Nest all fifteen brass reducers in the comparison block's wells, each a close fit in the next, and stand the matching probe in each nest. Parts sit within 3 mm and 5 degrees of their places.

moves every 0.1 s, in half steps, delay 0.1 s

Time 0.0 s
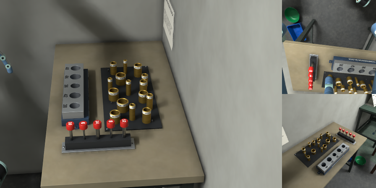C533 R373691573500600500528500596142t500418647i571541647m429541647e313588621

hold
B504501500
B516504500
B531508500
B544512500
B552514500
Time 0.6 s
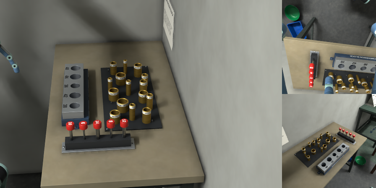C533 R381690573501600500528500596142t500418647i571541647m429541647e319588621

B554515499
B550514499
B542511500
B531508500
B515504500
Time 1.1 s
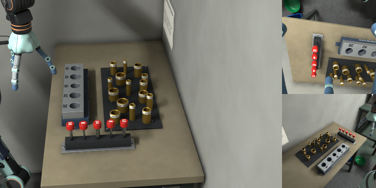C533 R412691572500600500528500596142t500418647i571541647m429541647e351588621

hold
hold
hold
hold
hold
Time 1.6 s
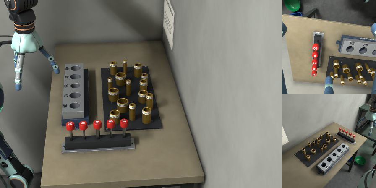C533 R411690572501600500528500596142t500418647i571541647m429541647e352588621

hold
hold
R522512516t500507500i494497500m506497500
R548526531500502500500t500512500i490494500m510494500
R567536543500504500500t500511500i490494500m510494500
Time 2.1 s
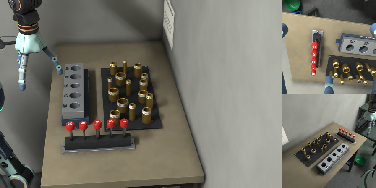C533 R415692574500600500528500596139t500423647i567539647m433539647e353588620

R578542552500504500500t500509499i491495499m509495499
R580544554500504500500t500506500i491495500m509495500
R580546554500504498500t500505500i490495500m510495500
R582546555502506498500t500505500i490494500m510494500
R580544556502506498500t500507500i490494500m510494500
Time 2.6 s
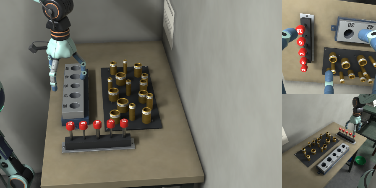C533 R436704588499600499532501595106t500436647i551530647m449530647e368592615

R582544555500504498500t500508500i490494500m510494500
R582546553500504498500t500508500i490494500m510494500
R582548553502506498500t500508500i490494500m510494500
R580546554502506498500t500509500i490494500m510494500
R580548554500506498500t500509500i495497500m505497500
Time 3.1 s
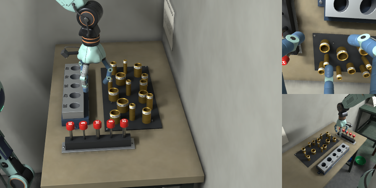C533 R459717603499600499537501593074t500448647i536521647m464521647e388602615

R580550554500504498500t500511500i495497500m505497500
R578554552502504498500t500512500
R572554549502504498500t500503500i494497499m506497499
R554552536t500512497i483490494m517490494
R537546522500502498500t500504499i496498499m504498499
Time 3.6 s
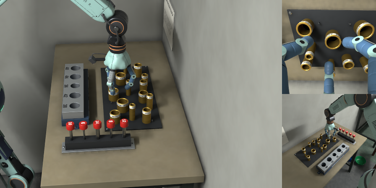C533 R479731618499600500540501591053t500462647i528516646m472516646e407617620

R519528510t500502500i505503501m495503501
hold
Rt500499501
hold
hold
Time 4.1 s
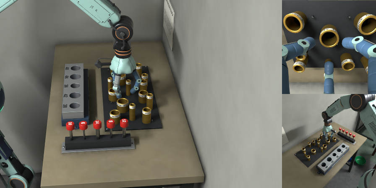C533 R483736620500600499541501591052t500466646i529517646m471517646e412623621

hold
R498524500
R496546500502500500500
R496552500
R498544500t500505500i496498500m504498500
R498532500
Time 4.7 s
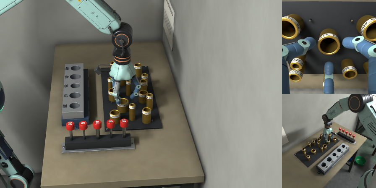C533 R482743620500600500541500591053t500466647i530517646m470517646e414627621

R500516500t500505500i496498500m504498500
Rt500505500i496498500m504498500
Rt500505500i496498500m504498500
Rt500499500i496498500m504498500
Rt500502499i499499499m501499499
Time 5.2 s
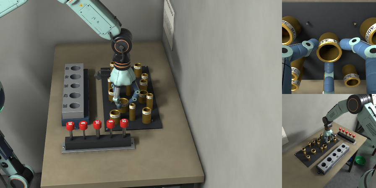C533 R482748620500600500541500591040t500472647i524515647m475515647e416629621

R500502500t500506498i495497498m505496498
Rt500510497i491495496m509494496
Rt500510497i490494496m511494496
R500500500
R500486500
R500460500m510493496
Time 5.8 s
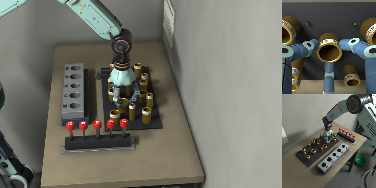C533 R482748620500600500541500591038t500474647i524514646m476514646e416629621

R489440509
R469430526
R450436540
R437454551
R428468558
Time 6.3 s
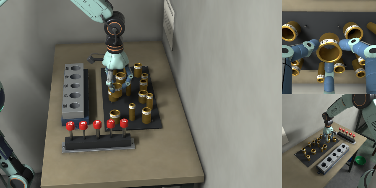C533 R474732626501600500541500591038t500474647i524514646m476514646e407618623

R424478561
R422486561
R422490563
R422492561
R422496561
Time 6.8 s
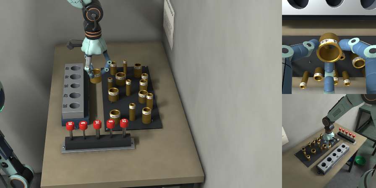C533 R453728643501600500541500591038t500474647i524514646m476514646e394605630

R424500561
R426504560
R439512549
R459522531
R480522516
